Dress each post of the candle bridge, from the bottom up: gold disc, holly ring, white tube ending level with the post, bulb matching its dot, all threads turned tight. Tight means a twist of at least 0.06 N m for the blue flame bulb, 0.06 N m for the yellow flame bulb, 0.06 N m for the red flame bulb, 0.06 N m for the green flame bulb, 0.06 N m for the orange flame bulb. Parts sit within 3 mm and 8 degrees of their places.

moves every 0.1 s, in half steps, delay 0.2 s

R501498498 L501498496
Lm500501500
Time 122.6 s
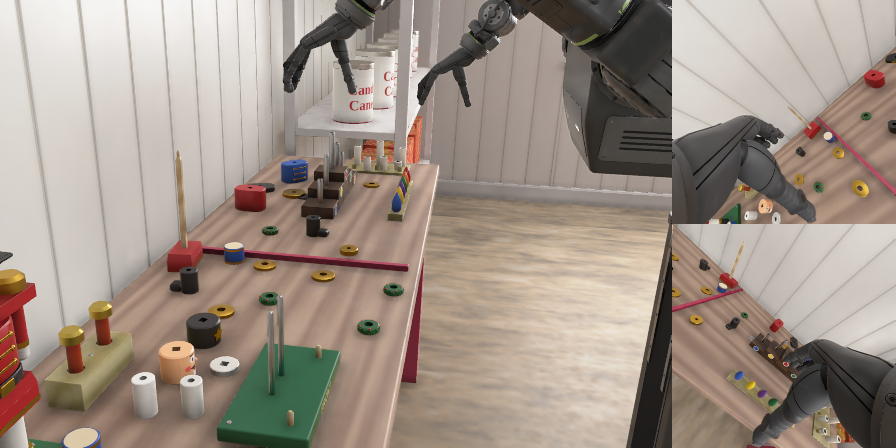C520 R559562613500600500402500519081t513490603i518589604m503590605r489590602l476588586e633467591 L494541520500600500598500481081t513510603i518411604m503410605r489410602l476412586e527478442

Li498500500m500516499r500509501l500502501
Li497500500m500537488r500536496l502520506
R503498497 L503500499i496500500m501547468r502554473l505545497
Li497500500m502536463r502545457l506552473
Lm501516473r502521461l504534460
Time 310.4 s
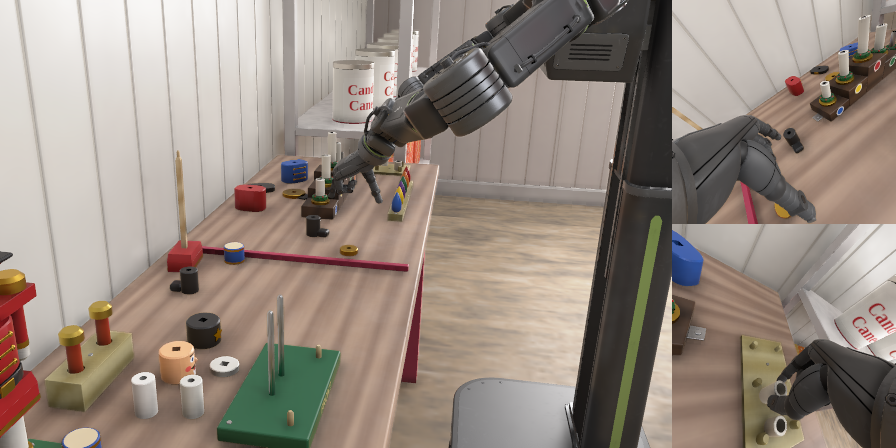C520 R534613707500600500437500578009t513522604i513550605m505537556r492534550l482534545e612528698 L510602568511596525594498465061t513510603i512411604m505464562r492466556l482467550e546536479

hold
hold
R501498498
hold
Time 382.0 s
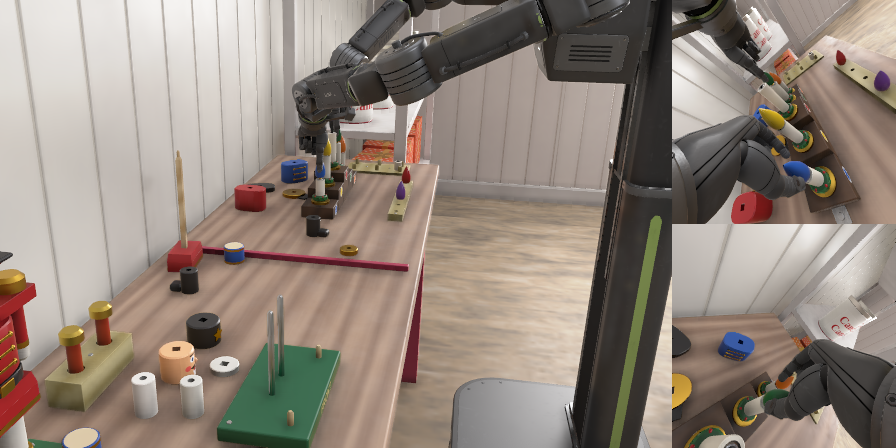C520 R498589666500600500472500596022t513513606i513558606m506537555r492536549l482534544e559502674 L490599618500600499510499401023t513488605i512443605m506463554r492466549l482466544e532537538

R487502521500450500500i500503500m500500505r500498503l500500501e529514533 L490498524500450500500m499500505l500500503
R496500520499450502500t498502499r500499503l500500501e538520540 L500498521499450502500t502495500m500500505l501501502e501492511
R506500514499450502500t496503500r500500502e543520541 L508498515501450503500t504495500m500500503r500500502l500500501e494490506
R512500508499452502500t493503500r500500502l500500501e547522543 L515498507501450503500t506496501l500500501
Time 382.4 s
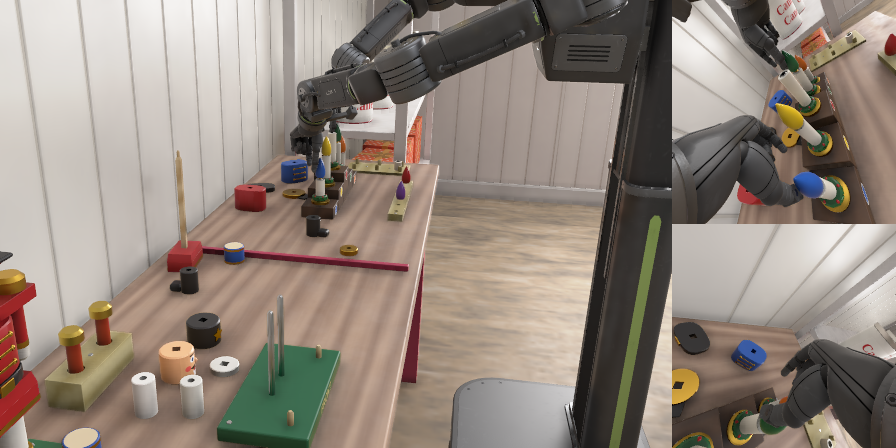C520 R494590669501600499447501585029t518509604i513565606m506537562r492533553l482534547e563503679 L487600622501600499537499407028t508490603i513436605m505464561r492466553l482467548e532535540

R519500500500450500500t491501500r500500502l501499503e548524541 L520498498502450501500t509497501l500500501
R523500493500450500500t489499500 L521500486500450500500t512500502r500500501
R528502486502450501500t487496500 L522502478500450500500t512506501
R527504475501450503500t485491501 L514500469499450502500t508511501
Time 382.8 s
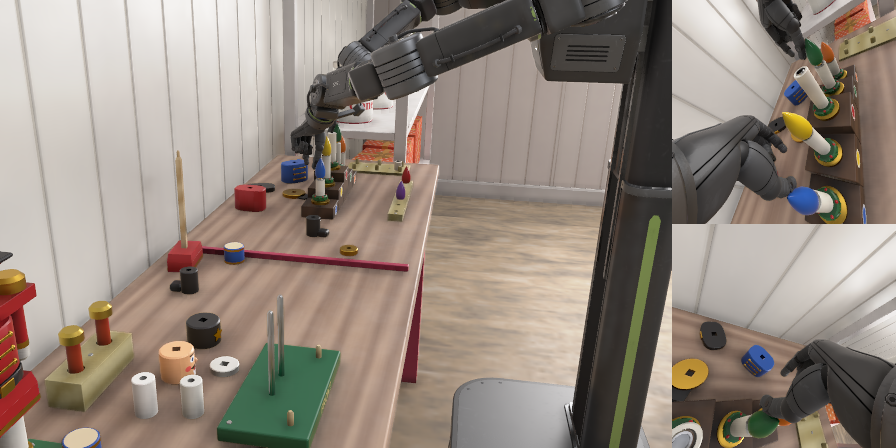C520 R494589670501600499427501568018t521521603i513565606m506537562r492533555l482533549e570506685 L488600623501600500560499420016t511478603i513436605m505463562r492466555l482468550e531535538

R518502464501450503500t490487501 L505498464501450503500t501507500
R502500463499454502500t496492500 L495498465502456501500t496501500
R492500468500462500500t503498500 L487502468502464501500t495499500
R485500476498474499500t507503501 L481502479500476500500t496498500
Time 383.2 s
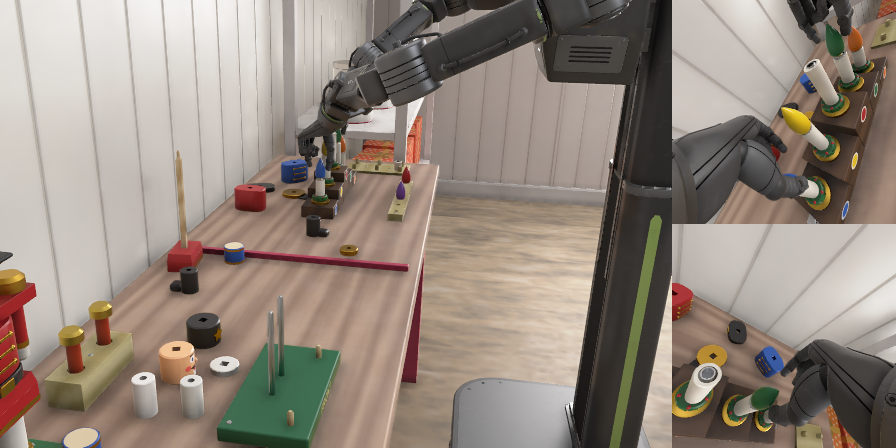C520 R498589666500600500413500549027t506512604i513565606m506537562r492534555l482533550e574506688 L490600619500600500578500437026t518488604i513436605m505463562r492466555l482468550e531537535

R482498484 L479500487t496497500
R478498491t507506501e480498485 L477498495t496495500
R475500498t505508500e480500485 L476500503t497493500
R477500507t502509499e482498486 L477500512t499491500e503490528
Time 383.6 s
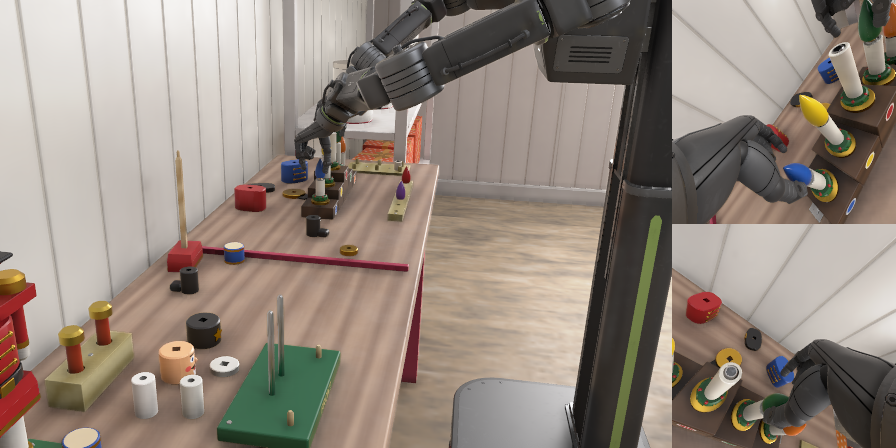C520 R496590662501600499406501535030t512508605i513565606m506537562r492534555l482533550e573506687 L487600615500600500586500449029t512491605i513436605m505463562r492466555l482468550e532538534

R480500517t500508499 L483500520t502491500e503490535
R489498522t498505499 L494498525t504493499
R499500523 L503498524
R508498520t497500500 L513498519t504500500
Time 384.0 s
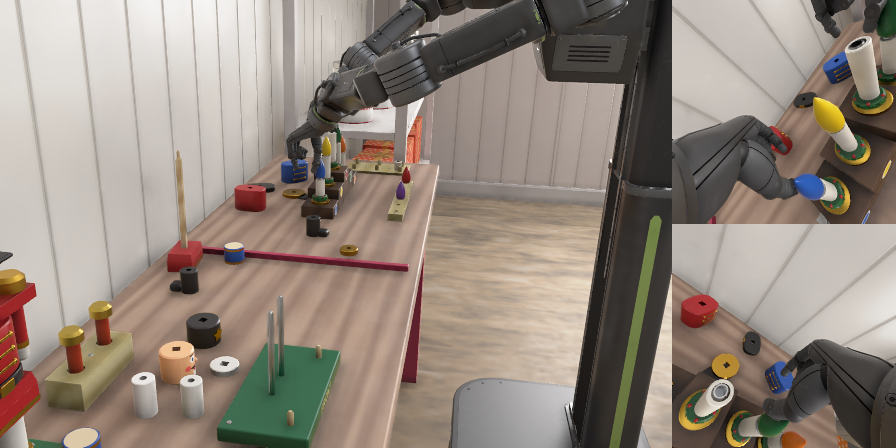C520 R491590664501600499406501535021t516517604i513565606m506537562r492534555l482533550e571505686 L483600618501600500586499449020t509482604i513436605m505463562r492466555l482468550e532537538

R516500516t497498500 L518498514t505503501
R522500509t496496501 L525500506t504505501
R528500503t497494501 L530500499t504507501
R530498493t498492501 L528500490t502507500
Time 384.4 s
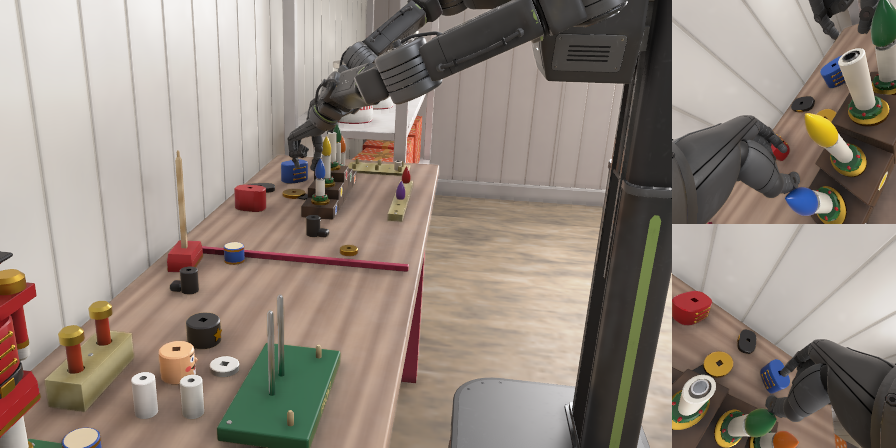C520 R493590668501600499407501535018t513520604i513565606m506537562r492534555l482533550e573505687 L485600621500600500586500448017t514480604i513436605m505463562r492466555l482468550e532537540

R526498485t500493500 L525498483t500507500
R519498479t501493500 L516498476t498506500
R512498475t503495500 L509498473t497504500
R504500474t504497500 L500500475
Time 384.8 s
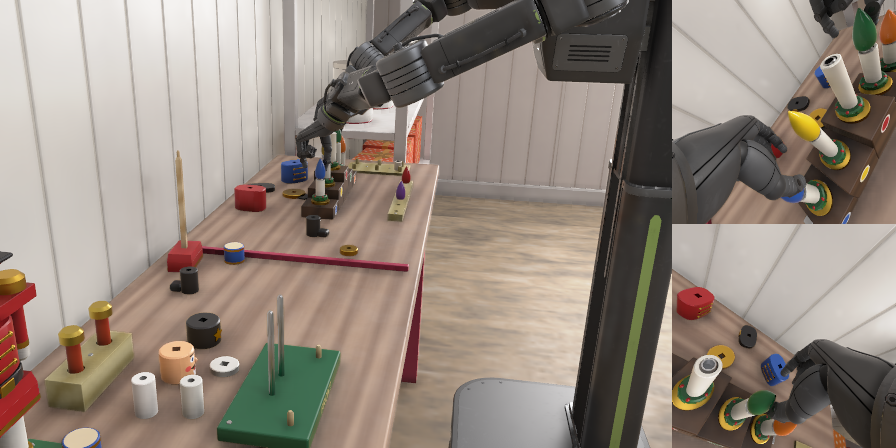C520 R497590667500600499406501535024t509514604i513565606m506537562r492534555l482533550e575505689 L489600620500600500586500449024t516486604i513436605m505463562r492466555l482468550e532538538

R495500475t505500500 L493500477t496502500
R487500481 L484500484t496500500
R482500486t503503500 L480500489t496498500
R478498495t502504500e480500485 L477498499t497496500
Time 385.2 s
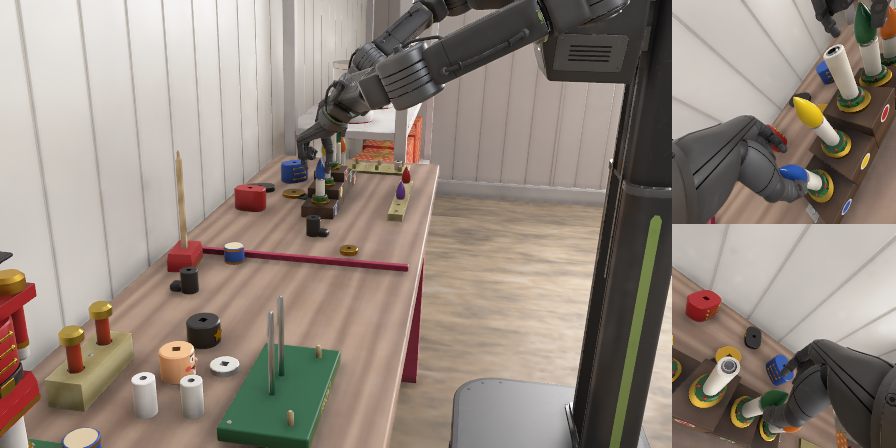C520 R497590663501600499406501535029t513509604i513565606m506537562r492534555l482533550e574506688 L488601616500600500586500449029t514491604i513436605m505463562r492466555l482468550e532538534

R479498501t501505500e480496485 L477498505t498494500
R480498510t500506500 L481498513t500493500
R484500516t498506500 L486500518t503493501
R489500515 L494500517t504494500
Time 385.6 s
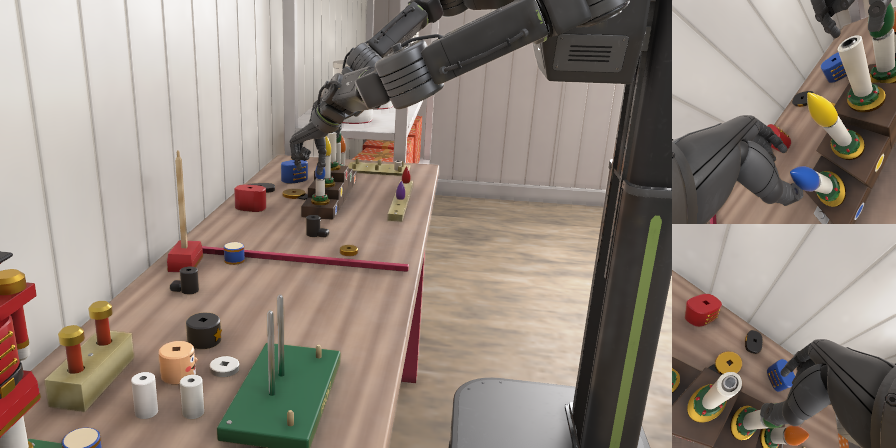C520 R493590662501600499406501535027t516511604i513565606m506537562r492534555l482533550e572506686 L485601616500600500586499449028t508490604i513436605m505463562r492466555l482468550e532538535

Rt496503500 Lt505496500
R501498504t495501500 Lt505498500
Rt496499500 Lt505500501
Rt496498500 Lt505502501
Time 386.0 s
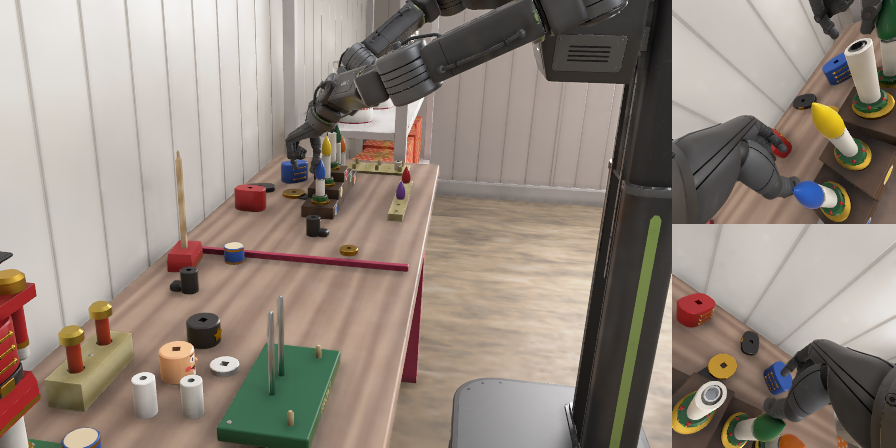C520 R491590665501600499407501535021t514518604i513565606m506537562r492534555l482533550e571506685 L483601618500600500586500448020t510482604i513436605m505463562r492466555l482468550e532537539

Rt496497500
Rt497496500 Lt504504500
Rt497495500 Lt504505500
Rt497495500 Lt504506500
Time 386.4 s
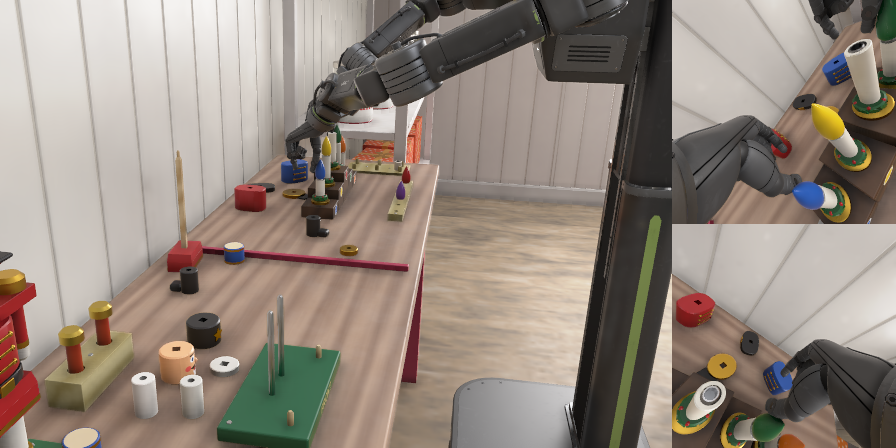C520 R491590665501600499407501536021t513518604i513565606m506537562r492534555l482533550e571506685 L483601618500600500586500448020t513482605i513436605m505463562r492466555l482468550e532537539

Rt497494500
R504498501t497494500 L506498502t503507500
R504498506t497494500 L506498506t503507500
R505498510t497493500 L507498511t503508500
R508500513 L511500512t503508500
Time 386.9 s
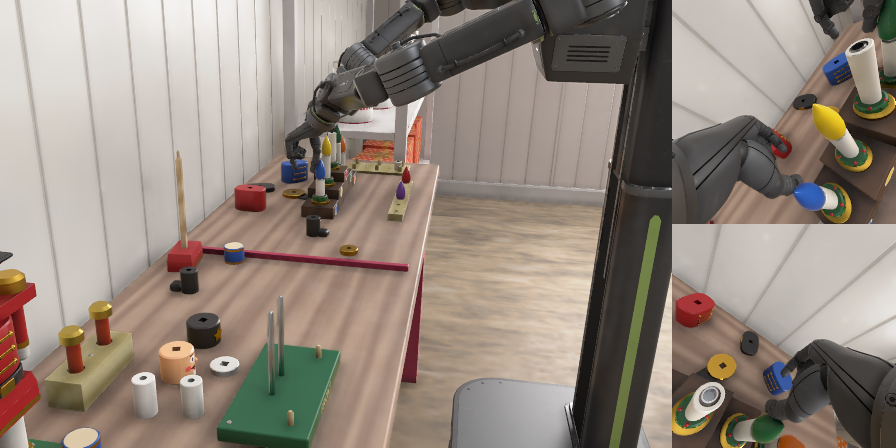C520 R491590665501600499407501536022t513516605i513565606m506537562r492534555l482533550e571506686 L482601619500600500586500448021t513483604i513436605m505463562r492466555l482468550e532537539

R513500513 L515500511
R516500509 L518500508t502508500
R519500506t498494500 L520500502
R518498502t500494500 L520500498
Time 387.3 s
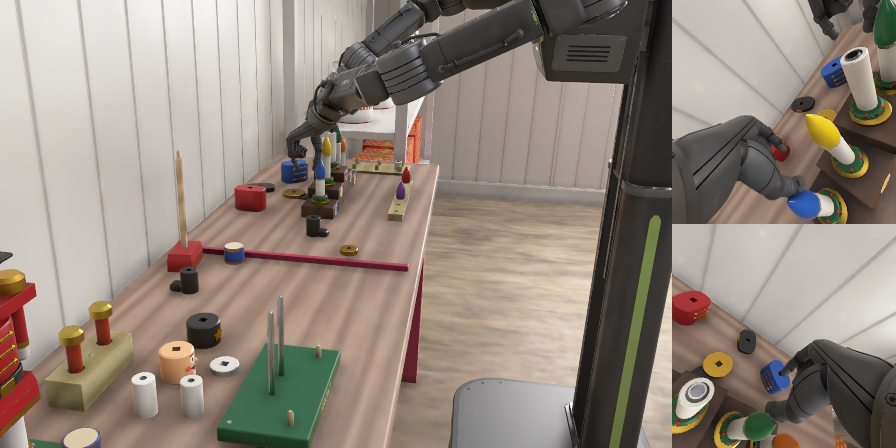C520 R492590668501600499407501536024t510515605i513565606m506537562r492534555l482533550e572506687 L484601621500600500586500448024t516486604i513436605m505463562r492466555l482468550e533537541

R518498497t502495500 L517500493t498505500
R516498495 L515500492t497503500
R514498494t503499500 L515500492t496501500
R515500492t503501500 L516498490t495500500
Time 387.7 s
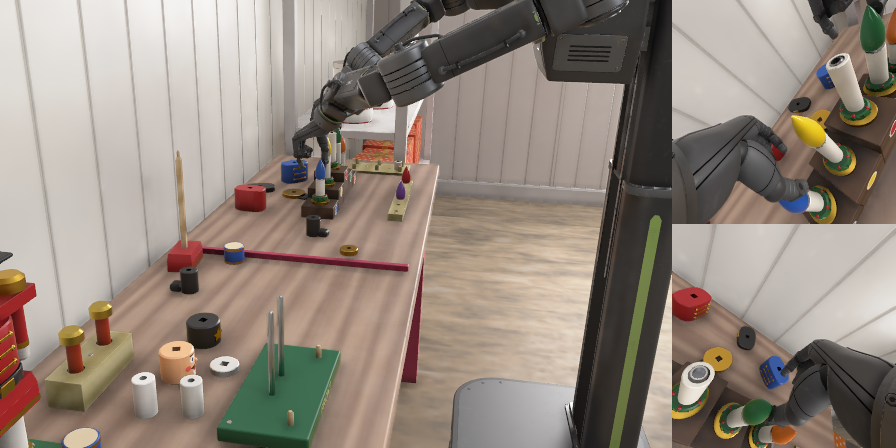C520 R495591668501600499406501535028t510510604i513565606m506537562r492534555l482533550e574506688 L487601621500600500586500449028t517490604i513436605m505463562r492466555l482468550e533538540

R514498490t504502500 L514498488t495499500e497496491
R514498488t504502500 L511498485t496498500
R513498485t504502500 L509498484t496498500
R509498484t505502500 L506498483t496497500
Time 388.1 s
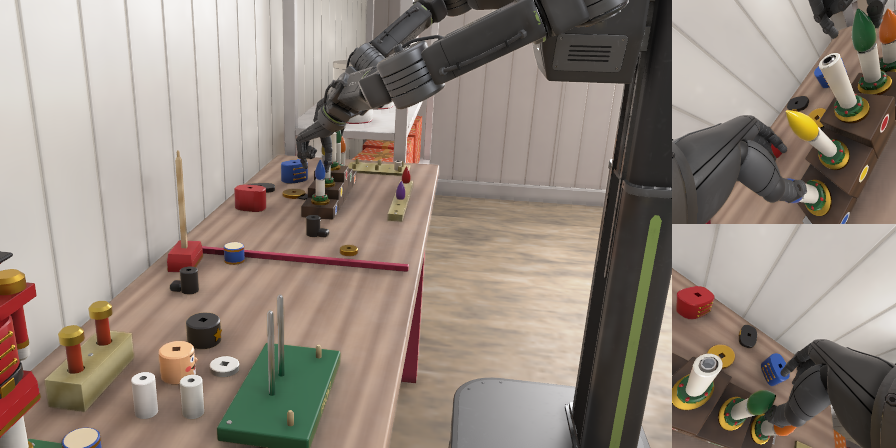C520 R497591667501600499406501535027t510511604i513565606m506537562r492534555l482533550e575506689 L489601620500600500586500449028t514490604i513436605m505463562r492466555l482468550e533538538

R506498483t505503500 L504500482t496497500
R502498482 L500500481t497496500
R499498483t504504500 L497500482
R497498484t503505500 L494498486t498495500
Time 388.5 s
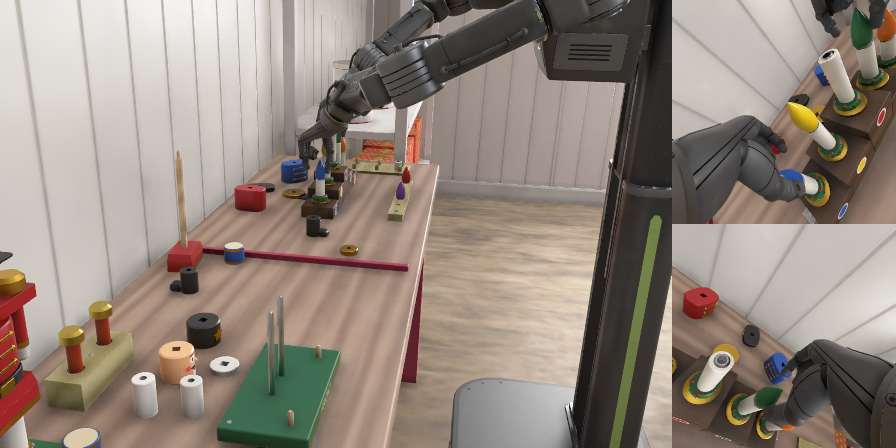C520 R498591665501600499406501535027t513511604i513565606m506537562r492534555l482533550e576506689 L490601618500600500586500449027t512489605i513436605m505463562r492466555l482468550e532538536

R494500486 L491498489t498495500
R491500489t500505500 L489498490t499494500
R488500492t499505500 L487498494
R487498494 L487498496t501494499
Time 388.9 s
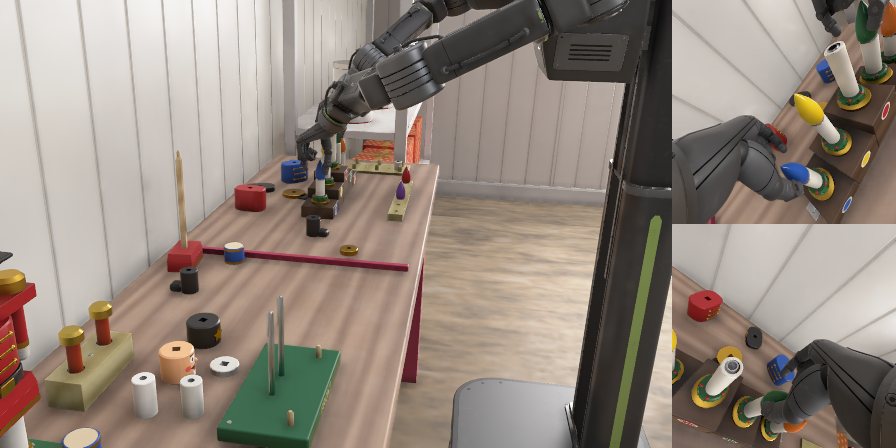C520 R497591663501600499406501535026t516513605i513565606m506537562r492534555l482533550e575506688 L488601616500600500586500449026t510488605i513436605m505463562r492466555l482468550e532538534

R487498496t498505500 L485498499t502494499
R486498498t497505500 L485498501t503494499
R485498501 L486498504t503493499
R486498506t497504499 L487498508t504493500
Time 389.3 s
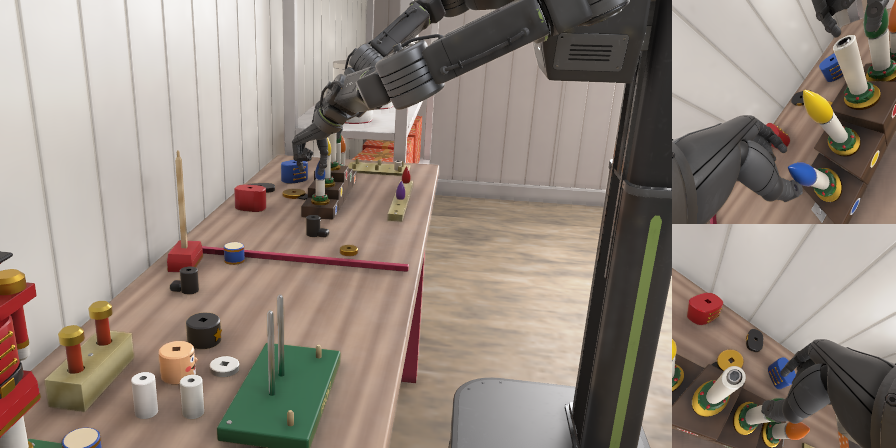C520 R495591662501600499406501535025t515514605i513565606m506537562r492534555l482533550e572506687 L486601615500600500586500448026t509488604i513436605m505463562r492466555l482468550e532537534

R489500509t496504499 L491498510t504496500
R491498510t496501499e490496492 L494498513t505498500
R493498508 L496498511t503501500
R494498511t496498500 L498498512t503503500
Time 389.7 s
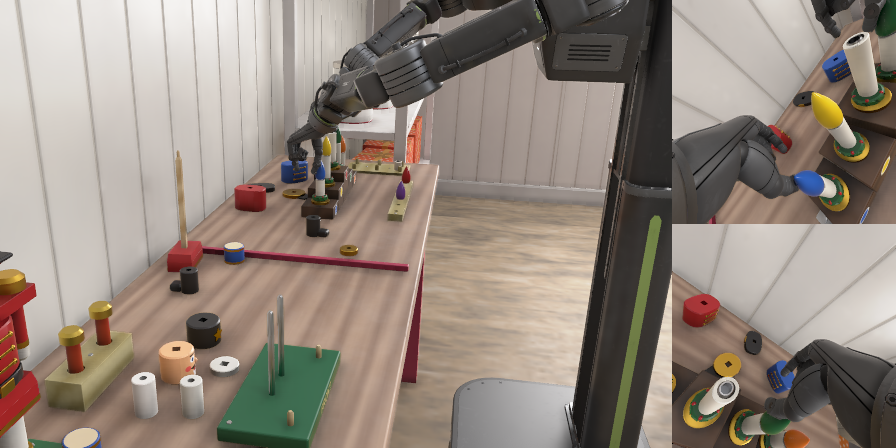C520 R492591663501600499407501536020t515518604i513565606m506537562r492534555l482533550e571507686 L483601617500600500586500448019t511481604i513436605m505463562r492466555l482468550e532537537

R498498512t496497500 L500498513t503504501
R499498515t497496500 L504498514t503504501
R504498514 L506500514t503505501
R507500511t498495500 L509500511
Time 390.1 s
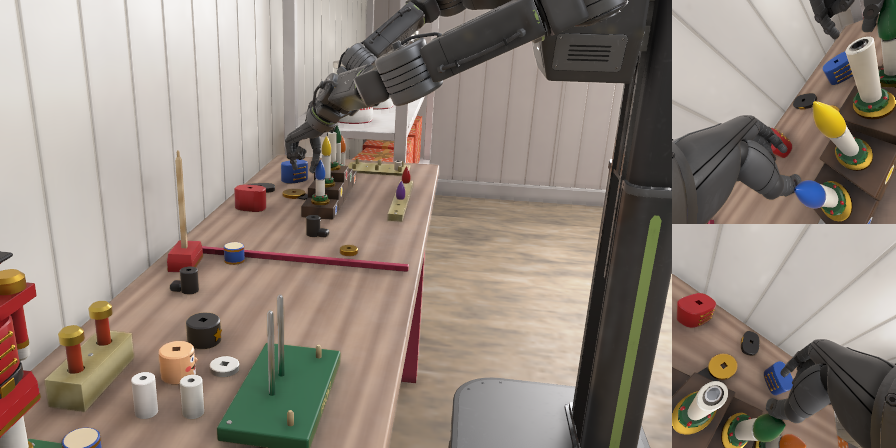C520 R491591665501600499406501535021t512518604i513565606m506537562r492534555l482533550e571506685 L482601618500600500586500448020t512482604i513436605m505463562r492466555l482468550e532537539

R508500507 L510500508t503505500
Rt499495500 Lt503506500
Rt499494501
R503498497t500494501 L505500497t502507500
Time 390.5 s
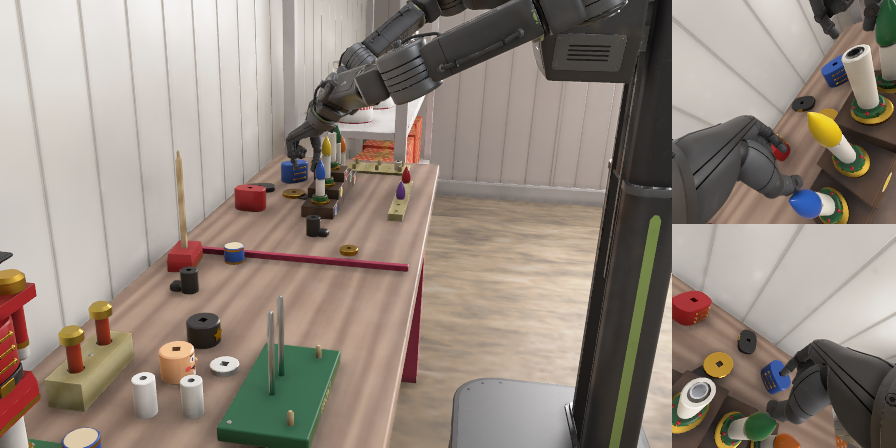C520 R491591667501600499407501535022t511516604i513565606m506537562r492534555l482533550e572506686 L483601621500600500586500448021t514483604i513436605m505463562r492466555l482468550e533537541

Rt501494501 Lt500506500
Lt498505500
R501498496t502496500 L501500496
R491494503t503496500 L492496504t497504500
R484490512 L487492515t496504500
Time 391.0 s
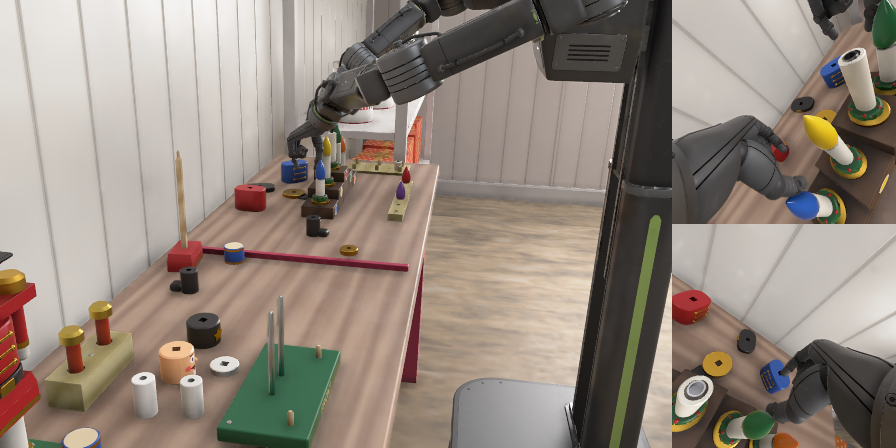C520 R491591667501600499406501535025t510514605i513565606m506537562r492534555l482533550e572506686 L483601621500600500586500448024t516486604i513436605m505463562r492466555l482468550e533537541

R496486520t503497500 L500486521t496503500
R519486525t501502500e525504519 L524486523t498498500
R543488518t500503500e543508531 L545488510t500496500
R555492505e545506529 L556492497e493504475
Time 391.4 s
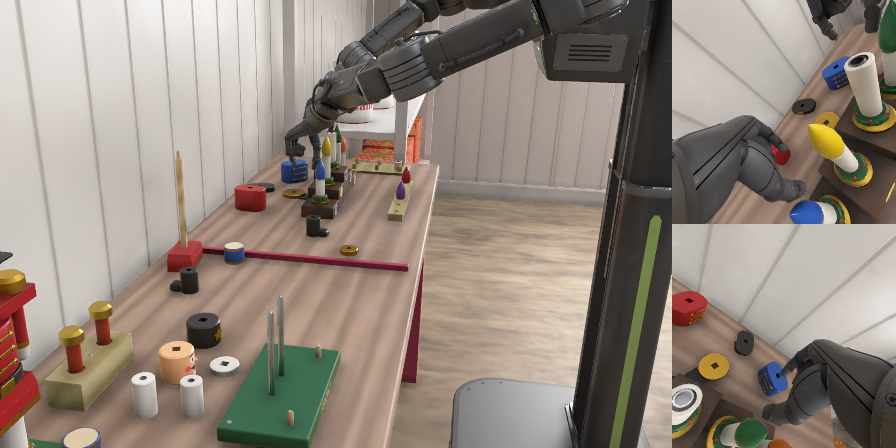C520 R489590669501600499406501535028t513510605i513565606m506537562r492534555l482533550e571506686 L482600623500600500586500448028t513490605i513436605m505463562r492466555l482468550e534536545

R555496486t499502500 L554496477
R547496471 L542498461
R534500454 L524500445
R520500445 L507500439
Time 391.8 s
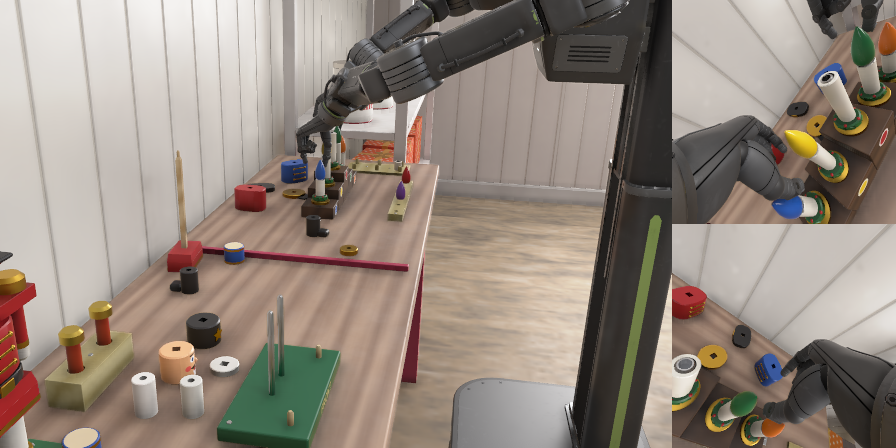C520 R498588670500600499406501535025t513513605i513565606m506537562r492534555l482533550e579506691 L490598623500600500586500448024t513486605i513436605m505463562r492466555l482468550e532537539

R508500456 L499500451
hold
hold
hold
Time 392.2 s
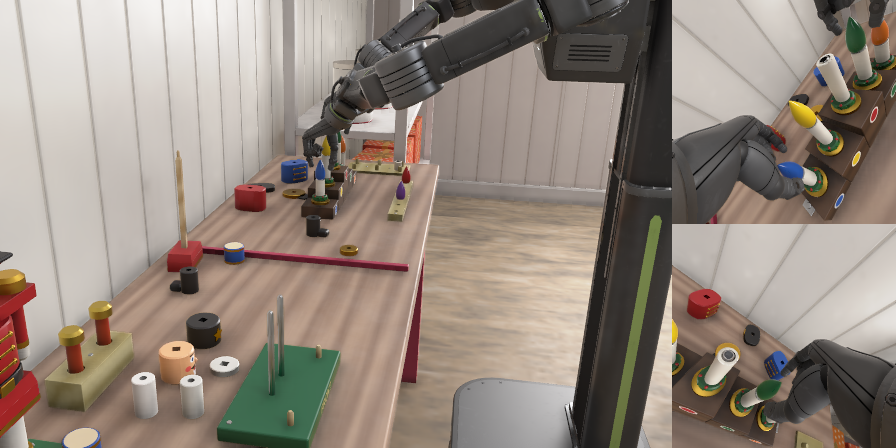C520 R501588664500600499406501535025t512514605i513565606m506537562r492534555l482533550e579507691 L492599616500600500586500449024t513486605i513436605m505463562r492466555l482468550e531538531

hold
hold
hold
hold
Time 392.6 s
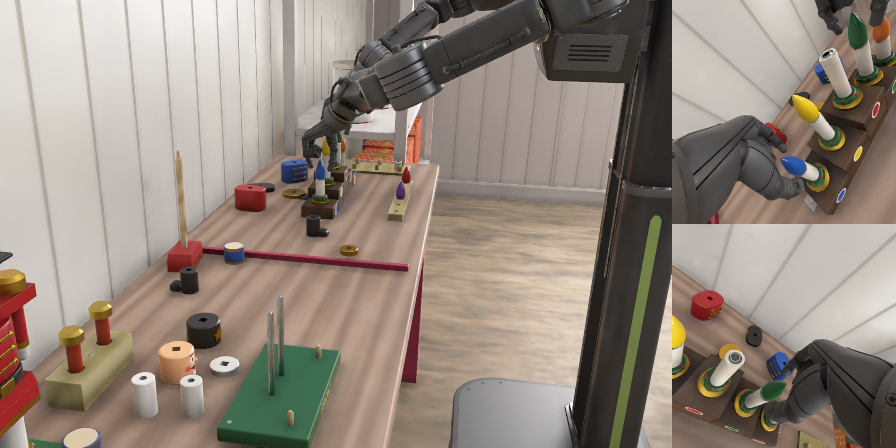C520 R501589663501600499406501535025t512514605i513565606m506537562r492534555l482533550e579507691 L492599614500600500586500448024t513486605i513436605m505463562r492466555l482468550e531538530

hold
R503506497502500501500t500503500i500495500 L503506497t500497500i500502500
R503512497t500505500i500493500 L503512497t500495500i500505500
R504512495501500503500t500505500i500493500
R503506497501500503500t500505500i500493500 Lt500495500i500504500
Rt500505500i500493500 Lt500496500i500504500
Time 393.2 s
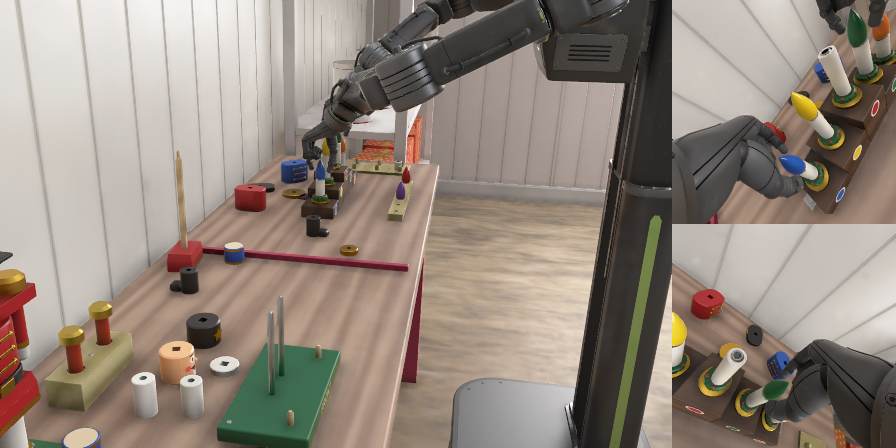C520 R501590663500600500406500535018t513517605i513559606m506537562r492534555l482533550e578508691 L492600614500600500586500449019t513483605i513439605m505463562r492466555l482468550e532538531

Rt500505500i500493500 Lt500496500i500504500
Rt500506500i500496500 Lt500496500i500505500
Rt500505500i500498499 Lt500495500i500505500
Rt500502500i501496499 Li500505500
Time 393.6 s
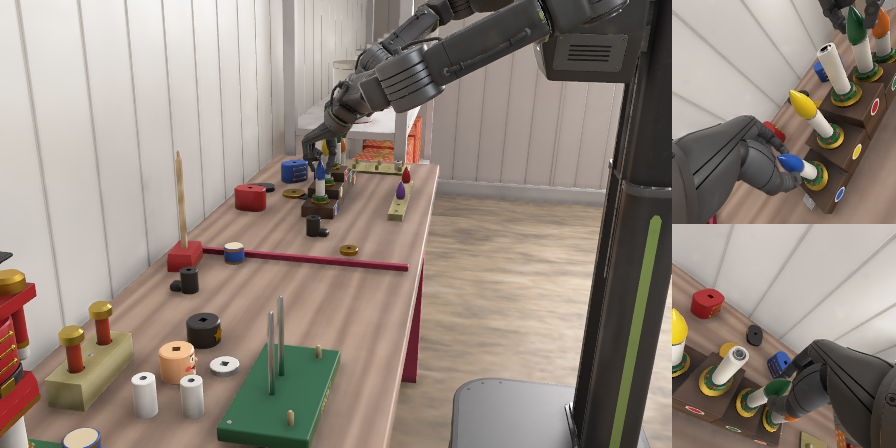C520 R501590663499600500406499535010t513523605i512554607m506537562r492534555l482533550e578508691 L492600614500600500586500448012t513478605i513443605m505463562r492466555l482468550e532539531

Rt501511496i503483495m500500499r500500499l500500499 Lt500496500i500503500
R503498499500506500500t502522491i505473489m500500497r500500498l500500498 L501500498500504500500t500496499i501505499
R503498497500512500500t503529487i506467484r500500497 L501500498500512500500t501485495i503516495m500500498r500500499l501499499
R503498497500526500500m500500497l501500498e481504488 L501498496502526501500t503475489i505525488m500500497r500500498l501500498
R503498497500538500500t504528488m500500497r500500498l501500498 L501498496502538501500t503471487i505527486
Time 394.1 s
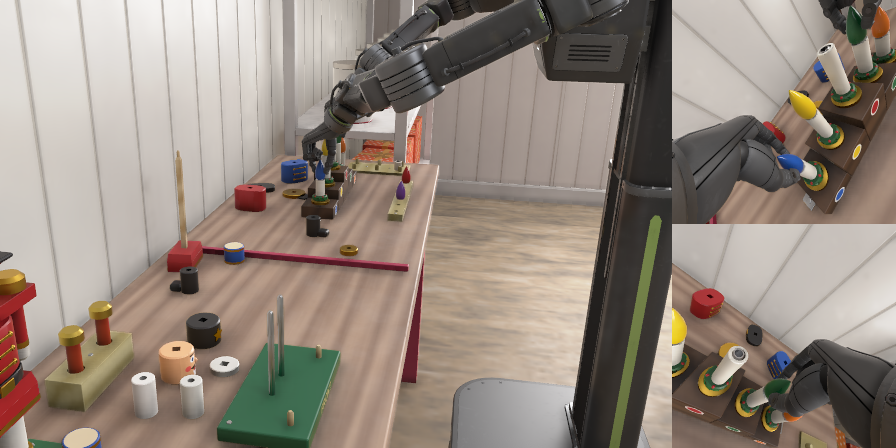C520 R501590663499600500407499536007t513525604i513553606m506537561r492534555l482533549e578508691 L492600614500600500586500448008t513475605i513446606m505463562r492466555l482468550e532539531

R503498497500550500500r500500498 L501498498502550501500i505528486m500500497r500500498l501500498
R504498495500556500500t505528488m500500497r500500498l500500498 L501498498500556500500r500500498l501500498e486474491
R503498497500558500500 L501498498500558500500m500500497r500500498
R504498495501556498500t506528488m500500498r500500498l500500498e463510471 L503498499500556500500i505527487r500500498l500500498
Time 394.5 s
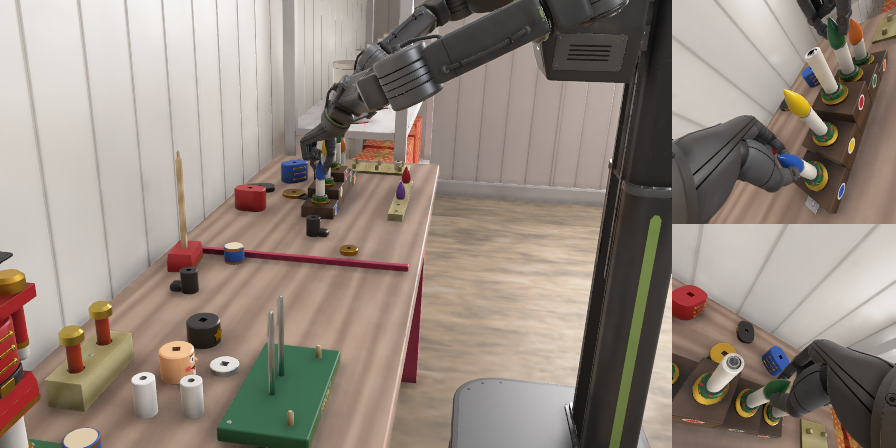C520 R501590663499600500415499552007t511525604i513552606m506537557r492533552l483533547e576509689 L492601614500600500575500434006t514473604i513448605m505463559r492466553l483467548e531537528

R503498497501552498500m500500498r500500498 L503498499500552500500
R504498495501546498500 L503498499500546500500t500472487m500500498r500500498l500500498
R504498495500532500500t508528487m500501498r500501498l500501499 L503498499502532501500
Lt497472487m500500498r500500498l500499498
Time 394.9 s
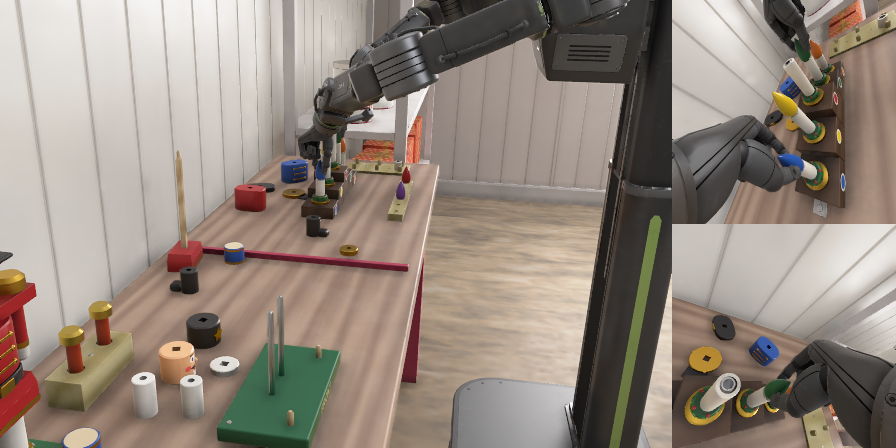C520 R501590663500600500437500578006t509526604i514552606m506537554r492533549l482533544e570511684 L491601614500600500547500412006t517473604i513448605m505463556r492466551l482467545e528532528

R505498497500508500500t511528488
hold
Rt512527488i505469484r499501499l500501499 Lt494472487m500499499r500499499l500499499
hold
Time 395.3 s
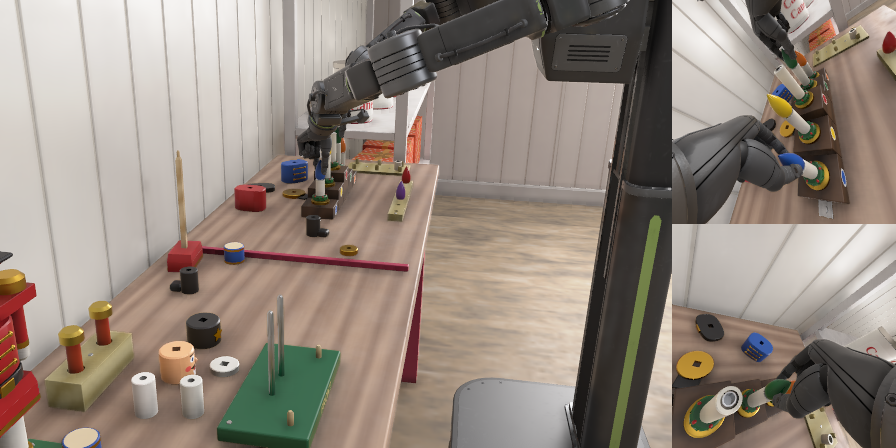C520 R501590663499600500446500584006t508526604i514552606m506538553r492534548l482534544e569512683 L491601614500600500538500408005t519473604i513448605m505463554r492466549l482466544e528532528

hold
Rt507515496i502483494e490494492 Lt496485495i503515495
Rt499500500i500499500r501499500l500499501 L504496499t501500500i500501500m500501500r500501500
R503496497t500499500i500501500 Lt500501500i500499500
Rt500499500i499501500 Lt500501500i500499500
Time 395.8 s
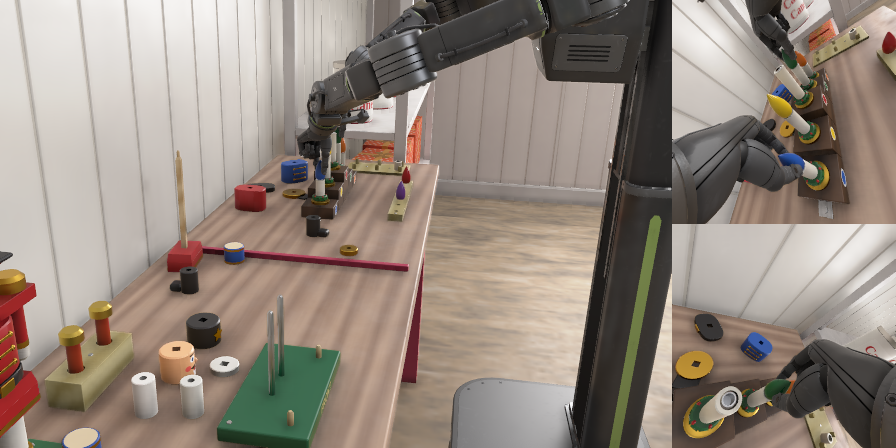C520 R501590663500600500446500584008t508525604i515553607m506538553r492535547l482534543e569511683 L491600614500600500538500408007t519474604i513447605m505462553r492465548l482466543e528532528

Rt501498499i500501499 Lt499501500i500498500
R504496499t501497500i500501499 Lt499502500i500498500
R517490499500498500500t502492500i499507499m500499503r499500503l500500501e504484506 L503490497t497509500i500492500m500500502r500500503l500501501
R534486500502494501500t503491501i499511499m500498506r500499503l501499504e516480516 L503480497t496509500m500500505r500501503l500501504
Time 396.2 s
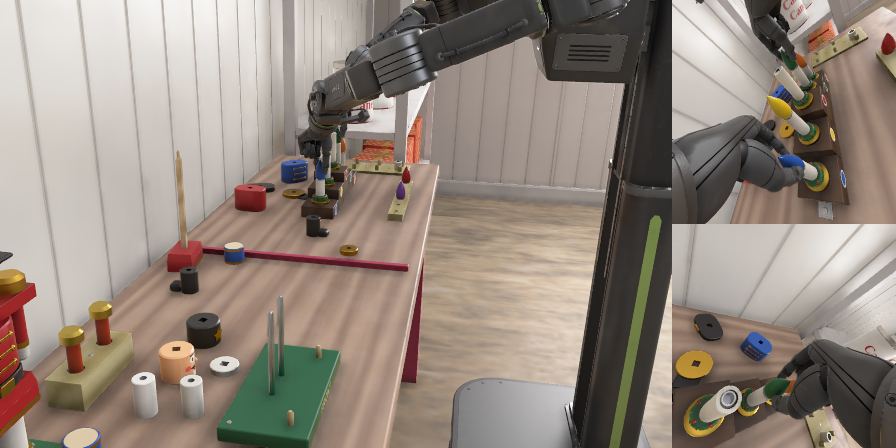C520 R501590663500600500447500584011t508523604i514556606m506538553r492534547l482534544e568511683 L492600615500600500538500407010t519476605i513444605m505463553r492466548l482466543e528532528

R564500504502486501500i498509499m500498506r500500506e536484531 L503464497t496507500m500501506r500500506
R592522507500476500500t502496500i499503499m500499506r500500504 L503452499t497503500m500501506
R613542509500468500500t502499500 L503446499t498501500m500500505l500501504
R623554510500462500500i500499500m499501503r499500502l500500501 L503446499t498500500r500500502
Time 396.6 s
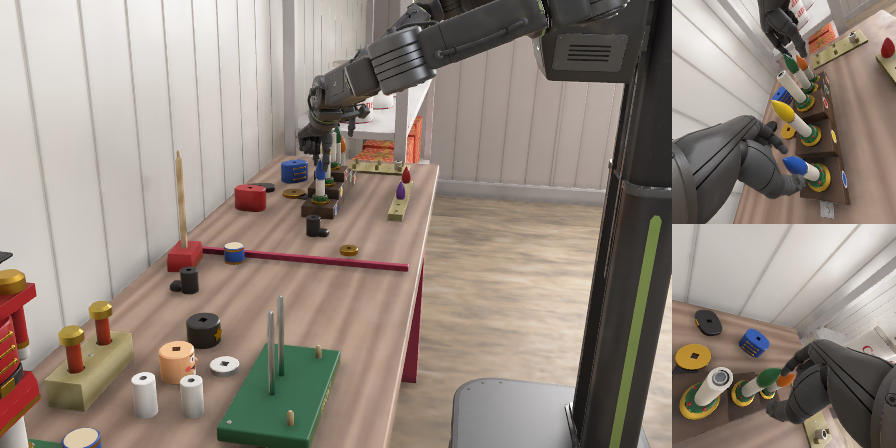C520 R509590663499600501441499581023t511515604i513565605m506536559r492533553l482533547e573508687 L492596614500600500538500407022t514485605i513437605m505464559r492466553l482467546e527530527

R627560510500458500500l500500502 L503454499e489472494
R628564508499458497500r500500502e606534543 L501464496
R622568506499460497500e607540535
R613570507500464500500i500499500l500500501e597538525
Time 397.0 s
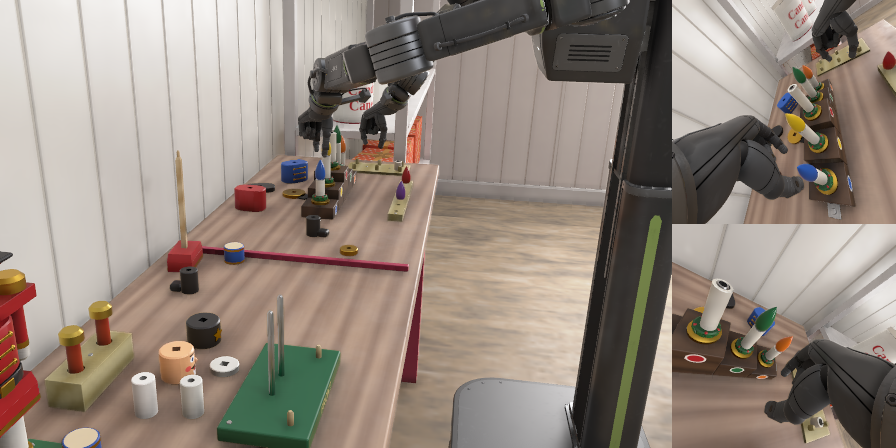C520 R529600666499600501425499566023t512515604i513565605m505537562r491533555l482533549e589512696 L492588615500600500538500407022t513485605i513437605m505464562r492466555l482468550e526526525

R586566507500474500500e570536512 L503496499
R558556504
R529536501500494500500
R513518500
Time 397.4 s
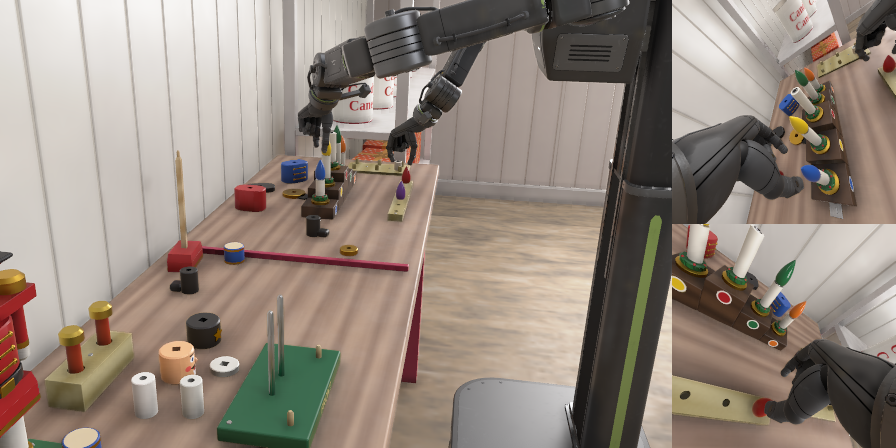C520 R545611667500600500415499552023t512515604i513564605m505537562r492534555l482533550e602518699 L492587615500600500538500407022t513485605i513437605m505464562r492466555l482468550e525525525

hold
R503500499
hold
hold
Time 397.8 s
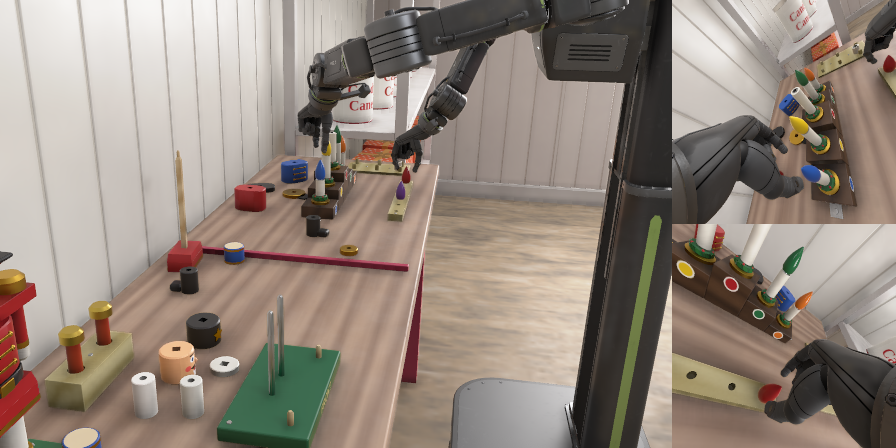C520 R546613667500600500414499551023t512515604i513564605m505537562r492534555l482533550e603519699 L492587615500600500538500407022t513485605i513437605m505464562r492466555l482468550e525525525

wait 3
R501510496t500505500i500496500
R504520495499500497500
R504524495i500496500
R501518496t500504500i500496500
R501510498t500504500i500496500
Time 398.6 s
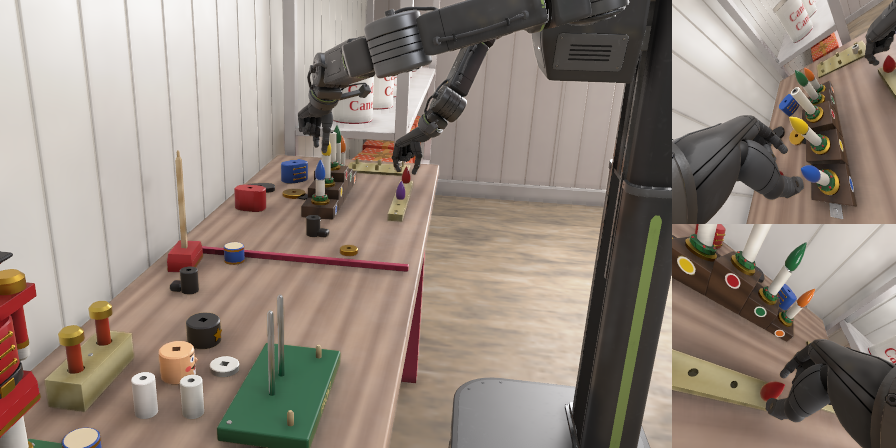C520 R546615667500600500414500551018t513519604i513561605m505537562r492534555l482533550e602520699 L492587615500600500538500407022t513485605i513437605m505464562r492466555l482468550e525525525

R501504498t500504500i500496500
Rt500504500i500496500
Rt500504500i500496500
Rt500504500i500496500
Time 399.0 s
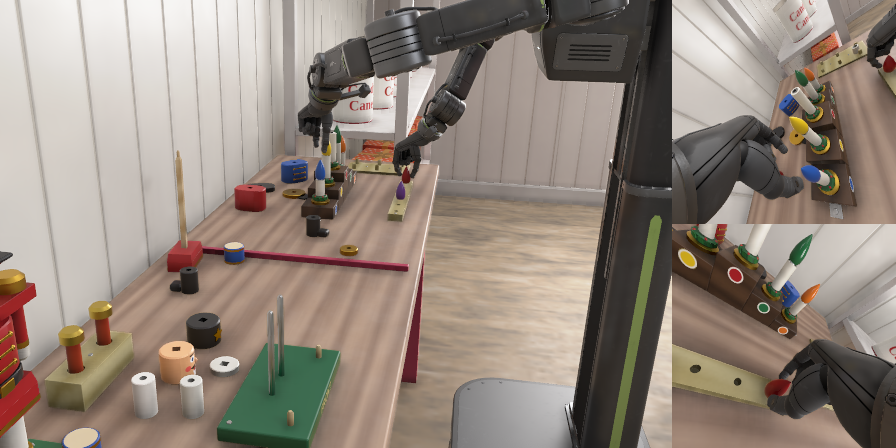C520 R546617667501600500414501551011t513523604i513557605m505537562r492534555l482533550e601521698 L492587615500600500538500407022t513485605i513437605m505464562r492466555l482468550e525525525

Rt500501500i499500500
Rt500504499i500496499m500500499r500500499l500500499
Rt501506498i501494498m500500497r500500498l501500498
R503496499t500507498i501492498r500500497
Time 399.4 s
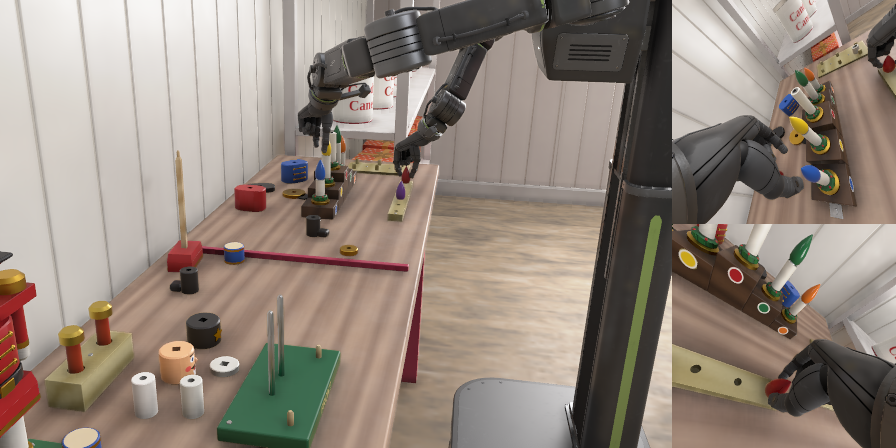C520 R546617667501600500414501551009t513525605i513556605m505537562r492534555l482533550e601521698 L492587615500600500538500407022t513485605i513437605m505464562r492466555l482468550e525525525

R503494499m500500497l501500498
R501484498m500500497r500500498l500500498
R501474496t501507498r500500498l500500498
R501464496m500500497r500500498l500500498
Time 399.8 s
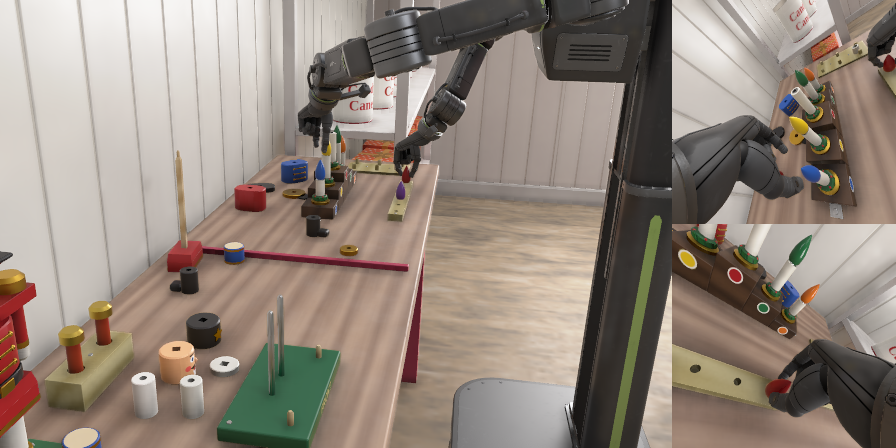C520 R546617667501600500414501551008t512525604i513554605m505537558r492533552l483533547e601521698 L492587615500600500538500407022t513485605i513437605m505464562r492466555l482468550e525525525

R503462499r500500498l500501498
R503472499m500500498r500501498
R501484498
hold
